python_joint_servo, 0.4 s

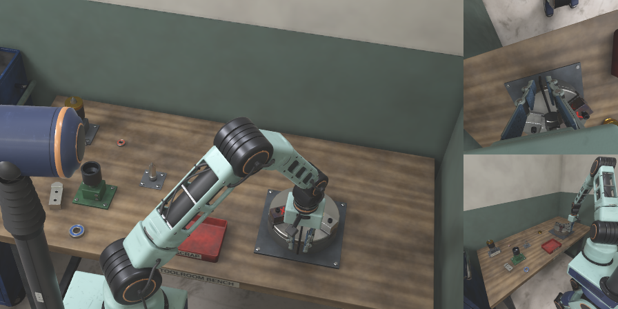R joints 53 40 11 106 -7 33 -37, 393 -342 84, 7 0 -100, 4 100 0, 26. Torso joints 397. Base. Camera -752 -324 1592, 68 11 -72, 18 -98 3
arm.servo_j([0.930, 0.690, 0.187, 1.844, -0.129, 0.568, -0.642])
arm.gripper.move(0.026)
torso.move(0.397)
base.move(0.000, 0.000, 0.000)

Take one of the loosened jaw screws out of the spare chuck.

arm.servo_j([0.753, 0.584, 0.036, 1.802, 0.006, 0.723, -0.128])
arm.gripper.move(0.021)
